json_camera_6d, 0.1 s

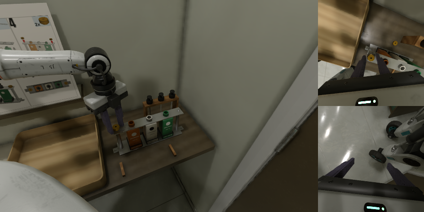R 160 954 243, -29 59 76, 11 -76 63, 128. L -164 78 573, 0 76 65, 62 -51 60, 38. Base. Head 32 40. Camera 1371, 0 -77 -64
{"right": {"position": [0.160, 0.954, 0.243], "rotation": [-0.951, -0.269, -0.155, 0.113, -0.764, 0.635], "gripper": 0.128}, "left": {"position": [-0.164, 0.078, 0.573], "rotation": [-0.781, -0.401, 0.479, 0.624, -0.506, 0.595], "gripper": 0.038}, "base": [0.000, 0.000, 0.000], "head": [0.560, 0.699]}

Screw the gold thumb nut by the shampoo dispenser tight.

{"right": {"position": [0.160, 0.954, 0.243], "rotation": [-0.951, -0.269, -0.155, 0.113, -0.764, 0.635], "gripper": 0.128}, "left": {"position": [-0.164, 0.078, 0.574], "rotation": [-0.869, -0.317, 0.379, 0.495, -0.562, 0.663], "gripper": 0.038}, "base": [0.000, 0.000, 0.000], "head": [0.559, 0.699]}
